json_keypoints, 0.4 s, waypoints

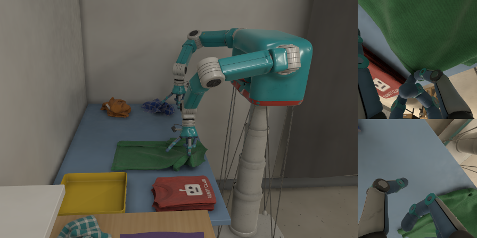R 384 -276 149, 0 1 -100, 2 100 1, 46, tips 0 -30 123, -17 0 79, 0 30 123, -98 0 106. L 392 177 81, 0 32 -95, -2 -95 -32, 0, tips 0 2 119, 99 0 106, 0 -11 124, 17 0 79. Base. Camera 635 1449 786, -14 -91 -38, -99 13 4
{"right": {"points": [383.7, -277.4, 269.2, 383.1, -309.6, 149.0, 384.4, -243.4, 149.5], "thumb": [0.0, -29.8, 123.2], "index": [-17.3, 0.0, 78.9], "middle": [0.0, 29.8, 123.3], "ring": [-98.0, 0.0, 106.5]}, "left": {"points": [391.7, 138.2, 194.2, 391.8, 167.2, 77.3, 392.3, 186.2, 83.8], "thumb": [0.0, 1.6, 119.2], "index": [98.5, 0.0, 105.9], "middle": [0.0, -10.7, 123.8], "ring": [17.1, 0.0, 78.9]}, "base": [0.0, 0.0, 0.000]}

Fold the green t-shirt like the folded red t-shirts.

{"right": {"points": [383.7, -277.3, 269.3, 383.0, -309.6, 149.0, 384.4, -243.3, 149.5], "thumb": [0.0, -30.1, 123.3], "index": [-17.3, 0.0, 79.5], "middle": [0.0, 29.5, 123.5], "ring": [-97.8, 0.0, 106.4]}, "left": {"points": [384.6, 148.4, 146.8, 385.2, 171.7, 28.7, 385.6, 191.2, 34.3], "thumb": [0.0, -1.5, 117.3], "index": [97.9, 0.0, 105.7], "middle": [0.0, -1.2, 119.0], "ring": [17.1, 0.0, 79.5]}, "base": [-0.1, 0.0, 0.000]}
